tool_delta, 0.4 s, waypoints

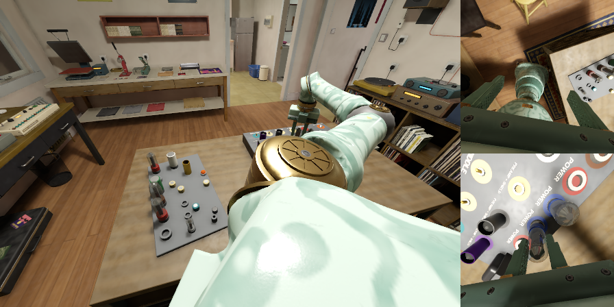R 296 399 632, 0 100 0, 91 0 -41, 31. L -346 170 21, 0 100 0, 31 0 95, 110. Base. Head -72 39. Camera 546, 0 63 78, 100 0 0

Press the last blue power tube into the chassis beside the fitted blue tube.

R500500505500500500469 L500499500500500500500 B500500500
